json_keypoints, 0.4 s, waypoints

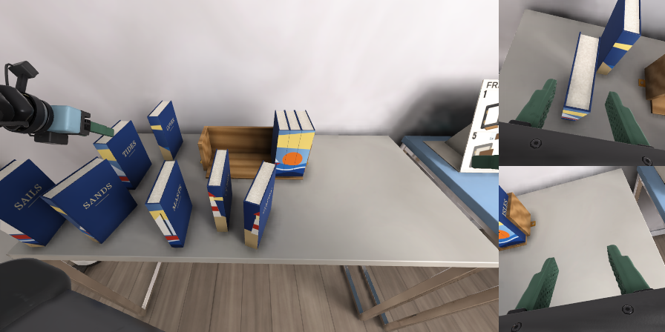R 545 -297 265, 73 21 -65, 28 -96 0, 60. L 480 510 211, 69 18 -70, 25 -97 0, 60. Base. Head 17 42. Camera 212 25 460, 71 22 -67, 30 -96 0
{"right": {"points": [457.0, -322.5, 343.0, 533.8, -258.7, 265.3, 556.0, -335.6, 265.2]}, "left": {"points": [397.6, 488.6, 295.0, 490.5, 471.2, 211.0, 470.5, 548.6, 210.8]}, "base": [0.0, 0.0, 0.000], "head": [0.301, 0.738]}

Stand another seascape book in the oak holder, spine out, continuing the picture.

{"right": {"points": [456.9, -322.5, 343.0, 533.7, -258.7, 265.3, 555.9, -335.6, 265.3]}, "left": {"points": [404.1, 489.4, 270.8, 496.6, 476.7, 187.5, 478.9, 545.1, 187.4]}, "base": [-0.1, 0.1, 0.000]}
